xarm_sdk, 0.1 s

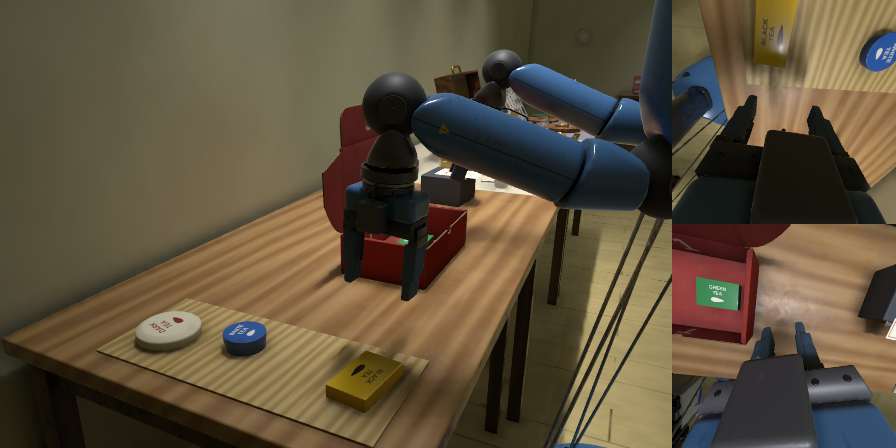R 435 -200 139, 34 0 -94, 33 -94 12, 32. L 381 323 107, 7 1 -100, 99 -9 7, 74. Base. Camera 119 913 396, 46 -83 -31, -88 -48 -2
right.set_servo_cartesian([435.1, -200.0, 138.7, 172.9, -18.8, 21.8])
right.set_gripper_position(290)
left.set_servo_cartesian([380.8, 322.8, 107.4, 176.1, -0.7, 84.9])
left.set_gripper_position(669)
base.move(0.0, 0.0, 0.0)

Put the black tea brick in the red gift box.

right.set_servo_cartesian([435.5, -199.8, 138.7, 172.9, -18.7, 21.8])
left.set_servo_cartesian([368.3, 374.4, 102.1, 177.3, -1.7, 84.4])
base.move(-0.1, -0.2, 0.0)
